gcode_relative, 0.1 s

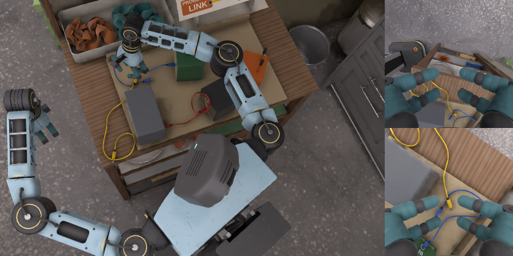R 581 -103 1017, -7 25 -97, 97 23 -1, 23, tips 18 -20 109, 19 20 109, -19 19 109, -19 -20 109. L 567 238 1068, 0 0 -100, 100 -4 0, 26, tips 19 22 109, 19 -21 109, -19 -21 109, -19 21 109. Base. Camera -2 204 2285, 21 -26 -94, -65 -76 7

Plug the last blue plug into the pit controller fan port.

T1 G91 G1 X0.1 Y-0.2 Z-5.5 A0.0 B0.0 C0.0 S23.5
